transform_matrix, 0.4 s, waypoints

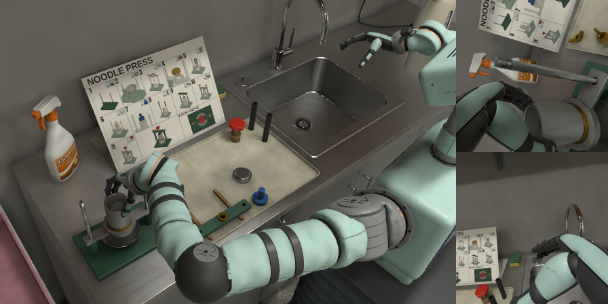R 397 -273 344, 34 73 -60, 92 -40 3, 81, tips 13 -10 103, 18 89 104, 3 90 105. L 510 462 157, 7 43 -90, -99 16 1, 52, tips 13 -6 105, 18 -71 105, 4 -71 105. Base. Camera -88 760 996, 47 -53 -71, -69 -72 8
right matrix: 0.220 0.916 0.336 0.397 0.558 -0.401 0.727 -0.273 0.800 0.027 -0.599 0.344; gripper: 0.081; thumb: 0.013 -0.010 0.103; index: 0.018 0.089 0.104; middle: 0.003 0.090 0.105
left matrix: -0.148 -0.987 0.066 0.510 -0.887 0.162 0.433 0.462 -0.438 0.005 -0.899 0.157; gripper: 0.052; thumb: 0.013 -0.006 0.105; index: 0.018 -0.071 0.105; middle: 0.004 -0.071 0.105
base: 0.000 0.000 0.000

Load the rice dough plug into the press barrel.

right matrix: 0.220 0.916 0.336 0.396 0.557 -0.401 0.728 -0.273 0.801 0.027 -0.598 0.344
left matrix: -0.148 -0.987 0.066 0.510 -0.887 0.162 0.433 0.462 -0.438 0.005 -0.899 0.181; gripper: 0.059; thumb: 0.013 -0.003 0.105; index: 0.018 -0.074 0.105; middle: 0.004 -0.075 0.105
